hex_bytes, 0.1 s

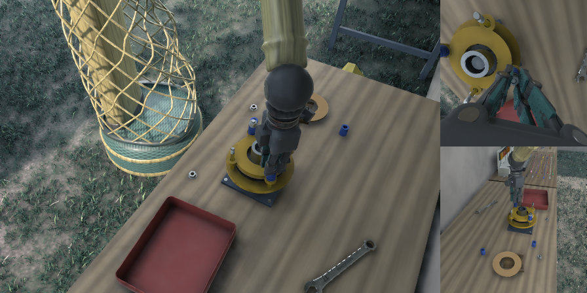R 122 663 497, 0 100 0, 26 0 -97, 13. Camera 815, 0 77 64, 100 0 0

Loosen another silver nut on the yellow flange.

8038008007FB816541FFF
